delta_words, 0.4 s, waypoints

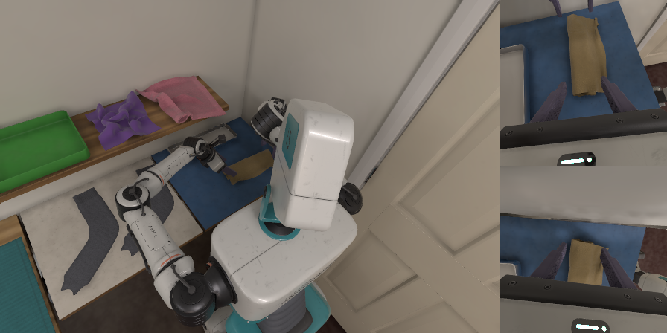R 205 964 896, 7 100 5, 56 0 -83, 74. L 24 962 771, 49 81 34, 57 0 -82, 74. Base. Camera 1020, 9 77 63, 99 -12 0

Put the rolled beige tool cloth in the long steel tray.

R left 1 down 15 away 1 tipaway 0 L down 15 away 1 tipaway 0 B500500500
